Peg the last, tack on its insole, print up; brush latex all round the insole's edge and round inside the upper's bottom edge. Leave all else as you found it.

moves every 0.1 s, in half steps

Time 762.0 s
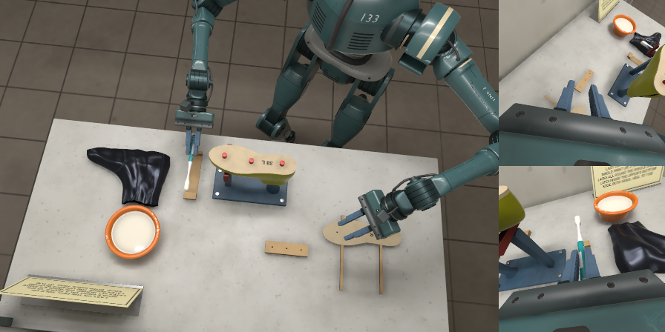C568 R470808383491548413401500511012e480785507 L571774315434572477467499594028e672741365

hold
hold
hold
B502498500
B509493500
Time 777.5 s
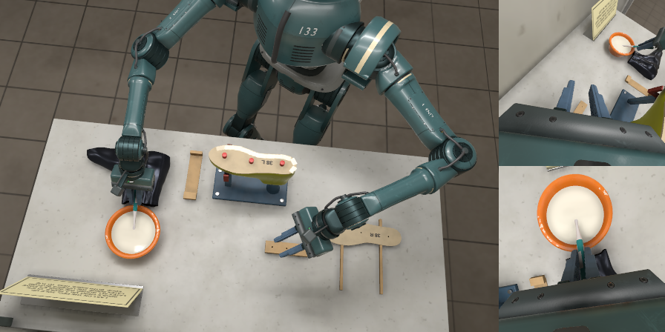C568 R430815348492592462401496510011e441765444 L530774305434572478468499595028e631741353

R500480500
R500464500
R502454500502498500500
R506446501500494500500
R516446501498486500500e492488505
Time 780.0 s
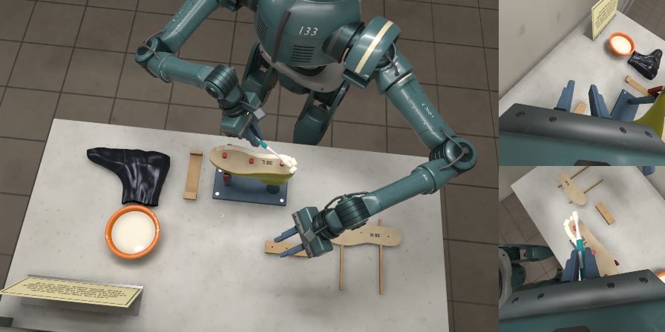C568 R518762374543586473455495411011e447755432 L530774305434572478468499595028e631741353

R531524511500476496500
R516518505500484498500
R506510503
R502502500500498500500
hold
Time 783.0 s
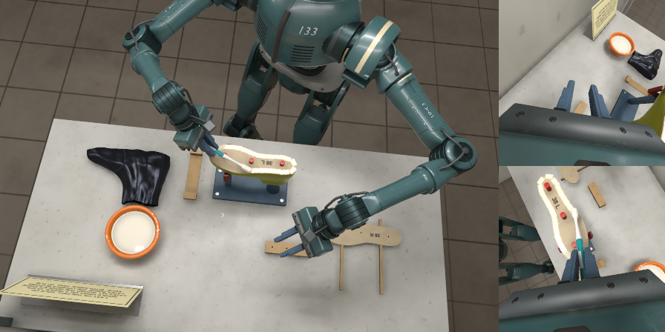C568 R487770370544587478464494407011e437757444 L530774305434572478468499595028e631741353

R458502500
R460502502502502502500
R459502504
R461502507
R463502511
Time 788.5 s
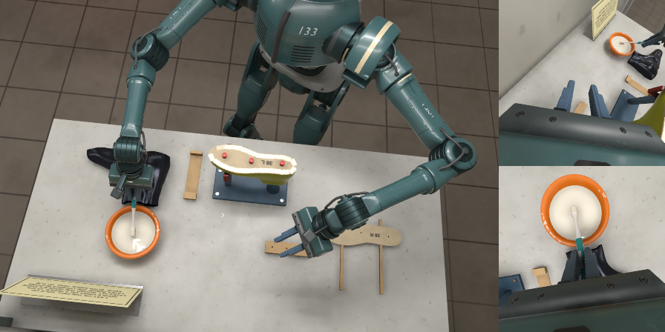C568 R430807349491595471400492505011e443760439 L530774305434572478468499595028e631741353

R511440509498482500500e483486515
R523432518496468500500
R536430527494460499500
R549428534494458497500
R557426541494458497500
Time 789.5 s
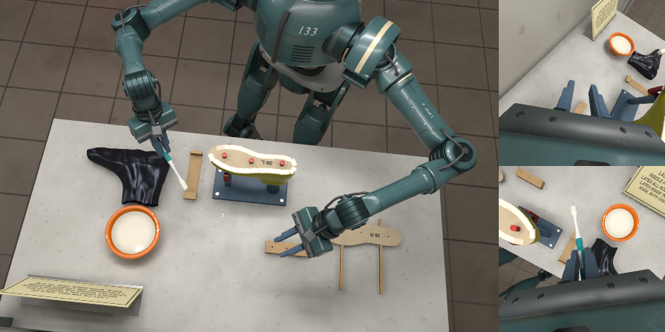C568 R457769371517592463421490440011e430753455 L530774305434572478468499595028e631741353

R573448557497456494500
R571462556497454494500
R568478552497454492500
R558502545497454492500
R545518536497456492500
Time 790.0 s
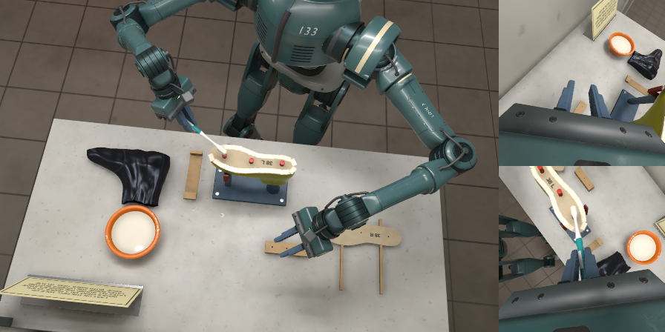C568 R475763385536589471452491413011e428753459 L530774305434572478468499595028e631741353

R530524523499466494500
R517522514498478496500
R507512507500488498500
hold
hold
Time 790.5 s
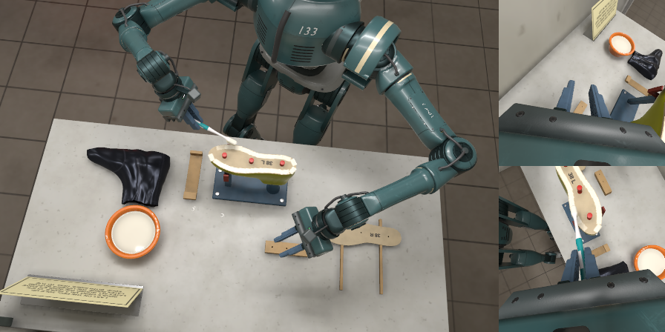C568 R478767388542588477466491406011e429757461 L530774305434572478468499595028e631741353

hold
R502508498
R502518500
R502520500
R498518500498502500500e503516506
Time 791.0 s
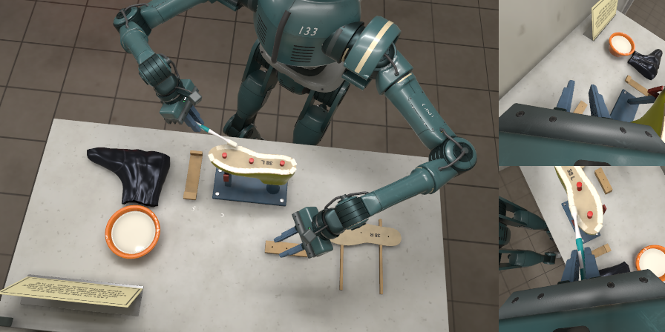C568 R478770388542588476466491407011e429758461 L530774305434572478468499595028e631741353

R490514501500502502500
R480508502
R474504502
R472504502502500502500
R472502500502500504500
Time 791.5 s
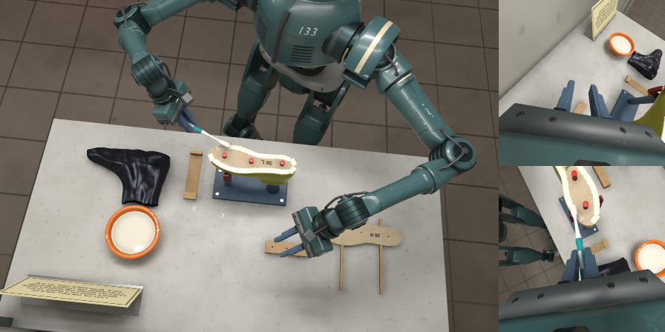C568 R472772388541588476465491407011e429759464 L530774305434572478468499595028e631741353

R472500498
R472500496
R470502493
R473502492
R477502490
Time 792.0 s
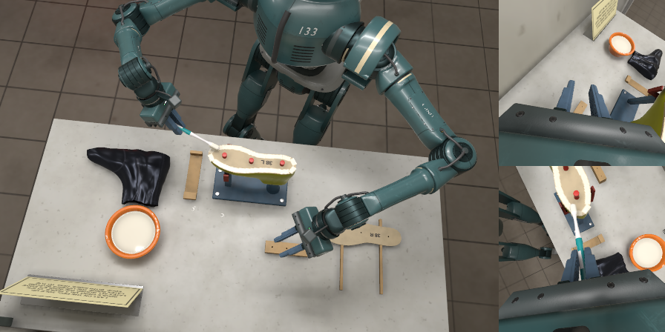C568 R465772386540588477465491407011e428758465 L530774305434572478468499595028e631741353

R481500486
R483500484
R489502483
R497498484
R499480490
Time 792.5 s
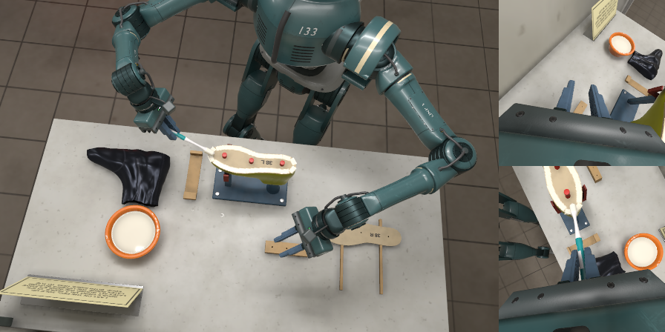C568 R462771382540589477465491407011e429757462 L530774305434572478468499595028e631741353

R503462492
R518466479
R533484465
R533506465
R524522474
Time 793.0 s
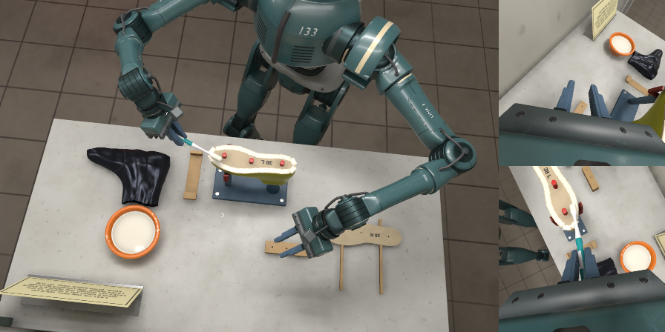C568 R468767375540589477465491407011e431754454 L530775305434572478468499595028e631741353

R511528487
R502526496498500500500
R493518505
R485510513
R480502516502500502500
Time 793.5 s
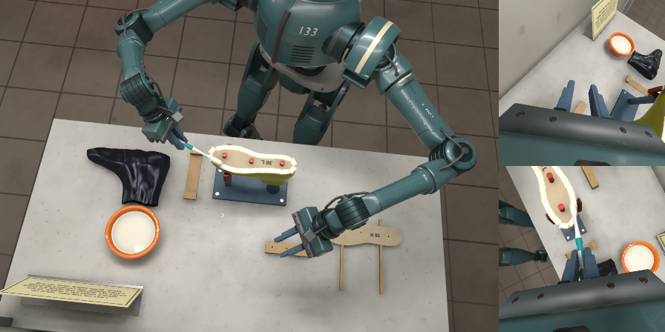C568 R467772376540588476465490407011e431757455 L530774305434572478468499595028e631741353

R478502518
R480502518
R482502521
R486502521
R490502521
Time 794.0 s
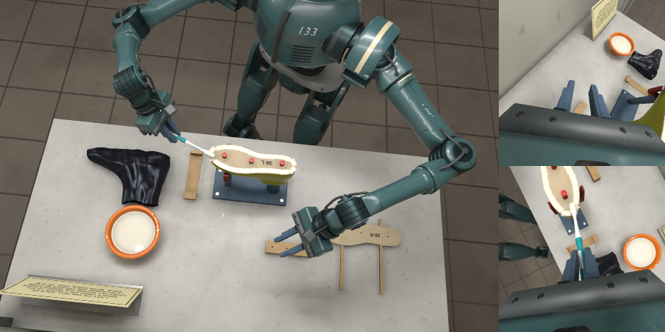C568 R462773381539589476465491407011e429757460 L530774305434572478468499595028e631741353

R496500520
R500498518502500502500
R501494510
R502486502500500500500
R500474498
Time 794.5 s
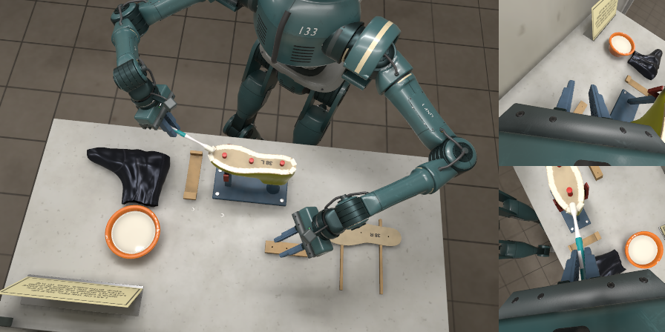C568 R462770384538589477465491407011e428756463 L530774305434572478468499595028e631741353

R500468500
R500474500
R500482500
R500490500
hold
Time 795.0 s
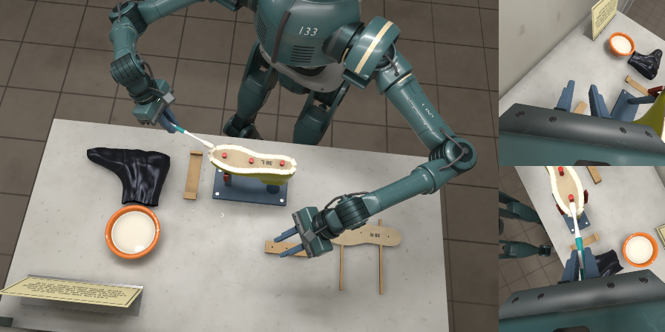C568 R462765384538589477465491407011e427753461 L530774305434572478468499595028e631741353

hold
hold
R496498496500508502500
R493498489500516502500
R484498480502528504500
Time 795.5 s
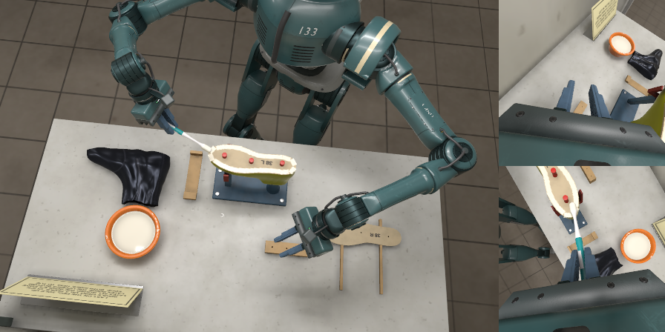C568 R461765383535590474457491410011e427753461 L530774305434572478468499595028e631741353

R474504472503540506500
R465516463503546508500
R456528454503548508500
R449540445505548507500
R447550441505548507500
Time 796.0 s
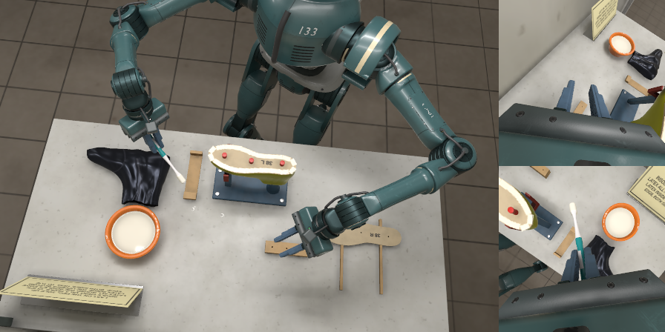C568 R449772370516593467423491437011e429752457 L530774305434572478468499595028e631741353

R445560441505548507500
R445564441507548507500
R447566443508548505500
R451568445508548505500
R458568456508548505500
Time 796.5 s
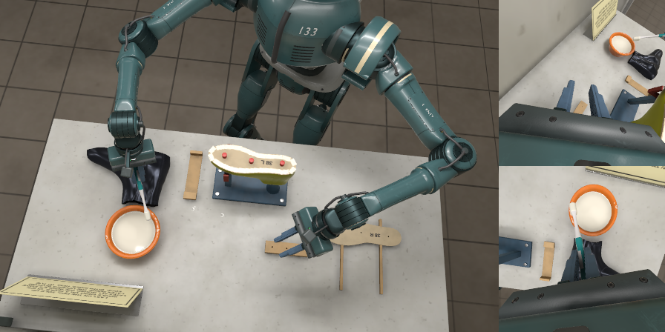C568 R435790355497596471403490477011e435753445 L530774305434572478468499595028e631741353

R463566465508546503500
R472562473506540501500
R483558482504532500500
R493558491504520502500
R496556498502510500500
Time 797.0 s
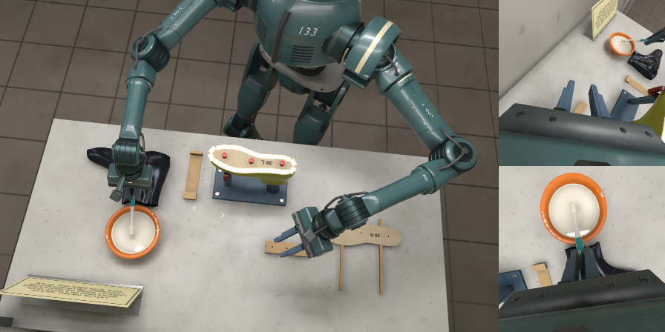C568 R430806349489597478401490505011e444756436 L530774305434572478468499595028e631741353

R500552500
R500548502
R500534500
R502522500
hold
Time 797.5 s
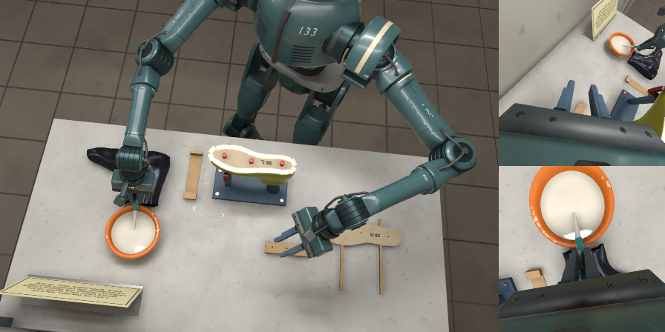C568 R430816349489597478401491506011e446760436 L530774305434572478468499595028e631741353

R500502500
hold
hold
R500490500
R500478500e500498502
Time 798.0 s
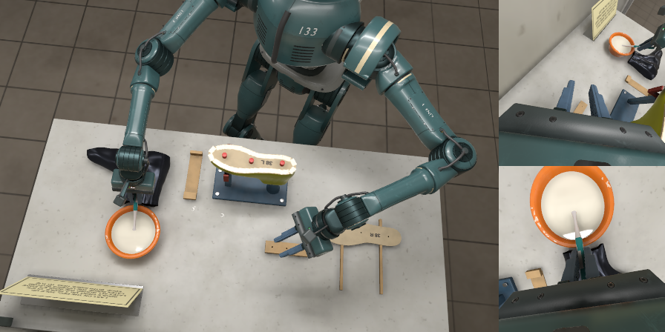C568 R430815349489597478401490506011e446760436 L530774305434572478468499595028e631741353

R498462500
R500450500
R500438500
R500436500
R500446500
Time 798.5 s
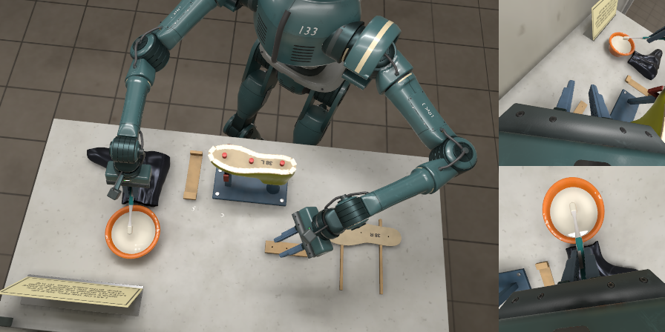C568 R430800349489597478401490506011e444755436 L530774305434572478468499595028e631741353

R500462500
R500480500
hold
hold
hold
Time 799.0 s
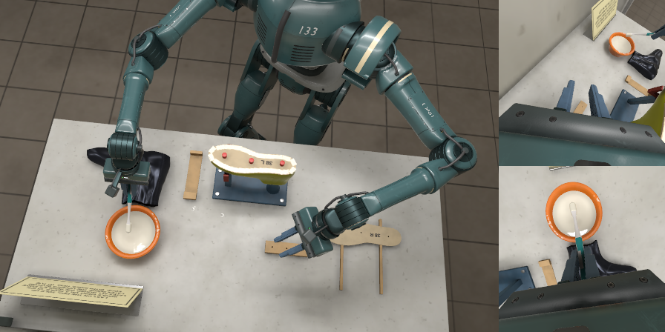C568 R430796349489597478401490506011e443753436 L530774305434572478468499595028e631741353

B501499497
B503497487
B507493472
B510489458
B513486447
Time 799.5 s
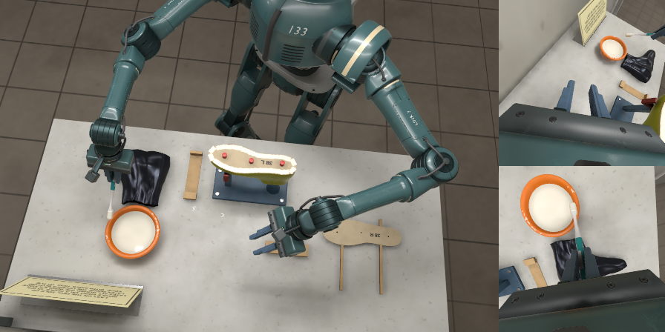C568 R414796361487597480402490516011e437753444 L509774307432572485478499597028e619741347

B515484437
B517483432
B517481429
B517481429
B516482432
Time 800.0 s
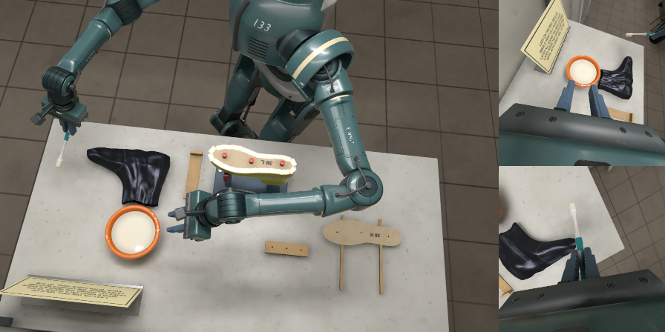C568 R379796401482597484409491541011e423753473 L456774324431572503504499600028e573741333

B515485440
B513487449
B510490460
B506493474
B502497488
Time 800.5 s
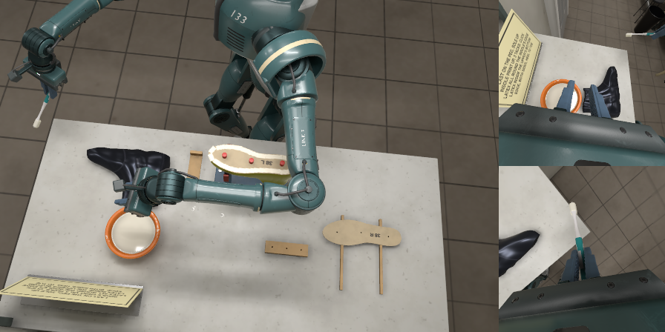C568 R363796428480597486417491555011e418753495 L427774340432572514520499598028e541741330

hold
hold
hold
hold
hold
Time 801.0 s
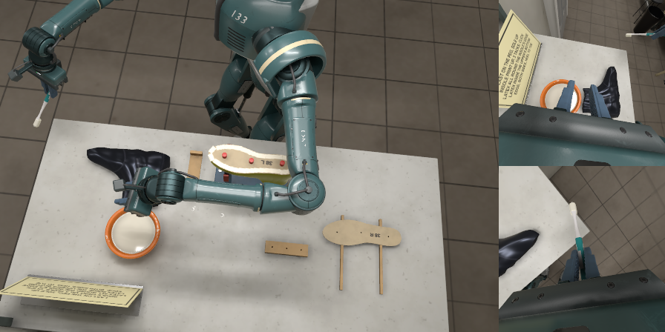C568 R363796427480597487417490555011e418753496 L428774339432572514520499598028e540741330

hold
R508504499496496504500 L500510504496506498522
R518512498489492509500 L499524512492514495535
R532520497481486514500 L498542520487524491500
R547526496474482520500 L498558526481534486533
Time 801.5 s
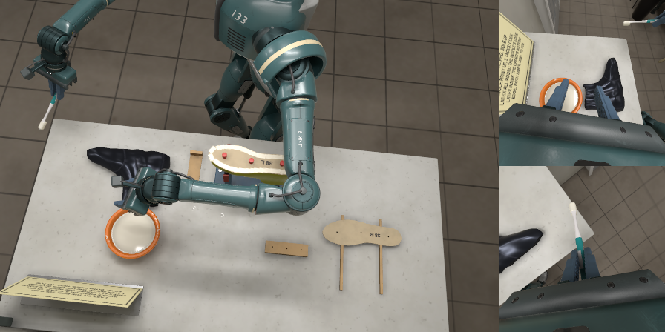C568 R369799427473593475414488549011e418758504 L428781342438576518533505594053e538742331

R557532495468478521500 L498568528477540484500
R563532493466476519500 L498568528477540484523
R571532494464476517500 L500566528475540484500
R577536495463476515500 L500562526476542482510
R581538495463476513500 L500558522476542482500
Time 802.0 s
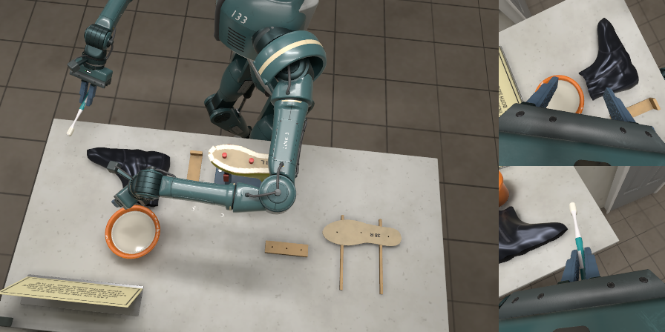C568 R388809426468573440407487534011e427773528 L427799350460589520569515571085e526747332

R583538495463476511500 L500552520477542484500
R587540496465478509500 L500548518477542484500
R591540498467480507500 L501544516475542484500
R588540500472482504500 L501538512475540484500
R588544502476484502500 L501534510477542484500
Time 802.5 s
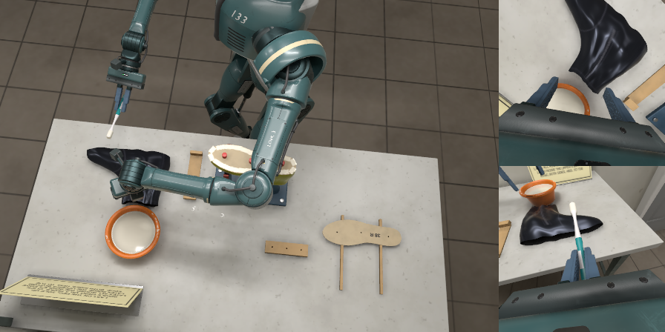C568 R412820426477549416403489520011e442784544 L427812354481598511593514534085e513750336

R586542500480488500500 L501528506477542484500
R578538501486492501500 L502524504475540484500
R558528501492496501500e549530508 L502518502477538484500
R538520501496498500500e538522503 L502514500479536486500
R518510502498498500500e520512502 L502508500485528489500
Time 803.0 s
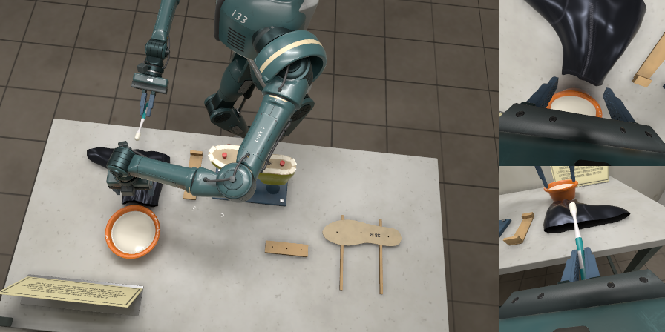C568 R428828426482540410402490515011e455792547 L428817355497600494600503496085e502750340

Re506504501 L500504500491518493500
L500502500494508497500
hold
hold
L500500500
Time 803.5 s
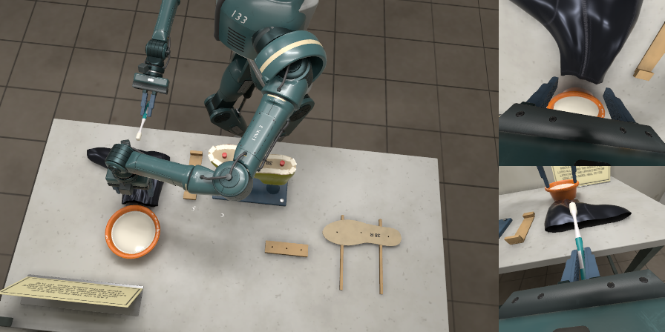C568 R428828426482540410402490515011e456792548 L428818355499600491600500490085e500749341

L500502500
L500514500
L502528502
L502542502
L500550502
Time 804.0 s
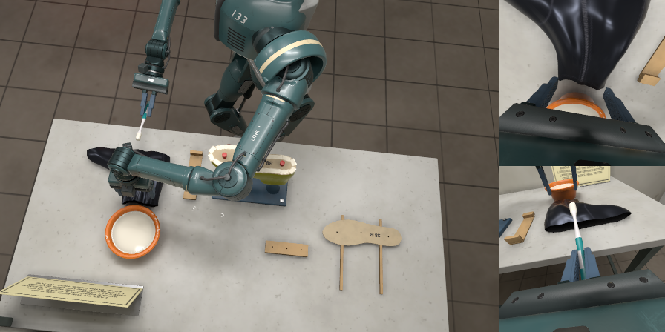C568 R428828426482540410402490515011e456792548 L428825356499600491600500490085e500752342

L502550502
L500540502502500500500
L500528500
L500518500500500500500
L500510500
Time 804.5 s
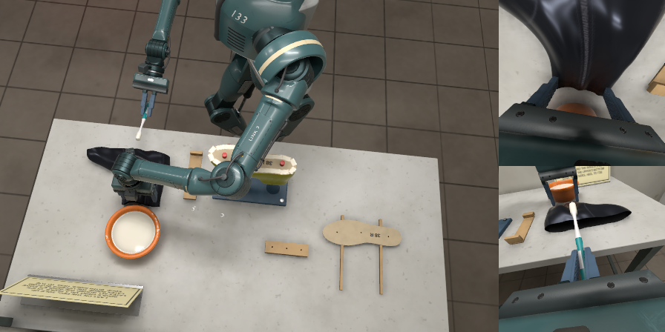C568 R428828426482540410402490515011e456792548 L428833356499600492600500490085e499756344

hold
hold
hold
L500504500
L500508500
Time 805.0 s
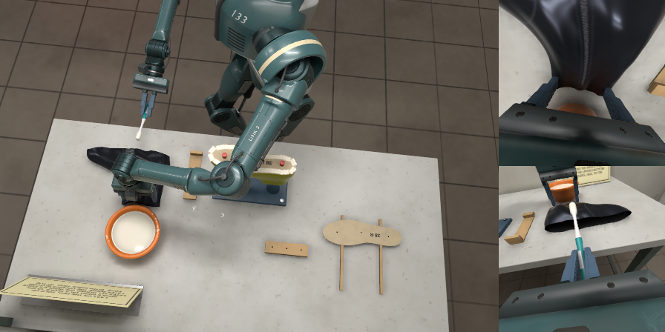C568 R428828426482540410402490515011e456792547 L428833356499600492600500491085e499756345

L500510500
L500510500
L500508500
L500508500
L502510500
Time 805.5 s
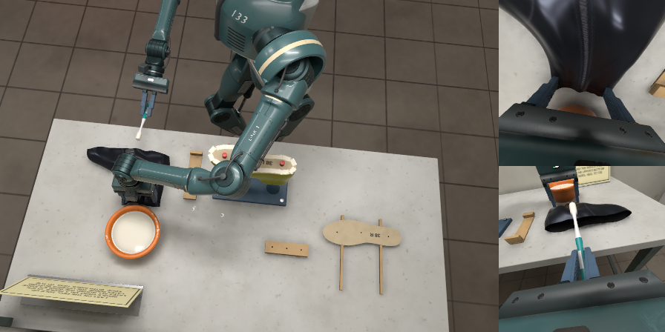C568 R428828426482540410402490515011e456792547 L428834356499600492600500491085e498757345

hold
hold
R510502497501506488500
R523504494504514474500
R535506493505522462500
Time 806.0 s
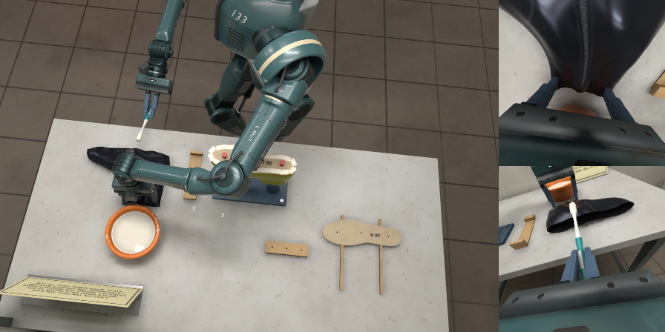C568 R431828425482544412402503522011e460795546 L428834356499600492600500491085e498757345

R543508492506530452500
R545508492509532447500e573540468
R545508492507528444500
R537506495499518444500
R526506496491508443500
